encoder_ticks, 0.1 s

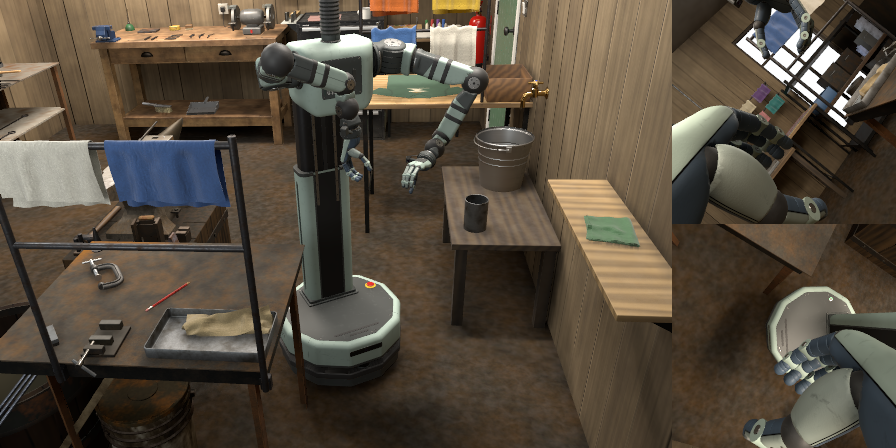R joints 112 18 65 128 61 1 160, 372 -51 1011, 57 42 -71, -57 -43 -70, 45, tips 12 11 105, 17 68 105, 3 68 105, -10 69 102. L joints 76 49 15 115 -67 -3 -127, 335 131 906, 38 -52 -77, -43 63 -64, 50, tips 13 -8 105, 17 -70 105, 4 -70 106, -10 -71 102. Torso joints 839. Base. Camera 1856 -756 1724, -81 33 -47, 40 92 -4
3326,2257,2784,3506,2737,2058,3870,45,12,11,105,17,68,105,3,68,105,-10,69,102,2907,2609,2221,3355,1288,2015,608,50,13,-8,105,17,-70,105,4,-70,106,-10,-71,102,839,0,0,2048

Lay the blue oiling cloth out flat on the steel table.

3329,2270,2782,3522,2736,2064,3871,45,12,11,105,17,69,106,3,68,105,-10,69,102,2908,2605,2221,3368,1289,2024,594,50,13,-8,105,17,-70,105,4,-70,106,-10,-71,102,839,-5,-12,2040
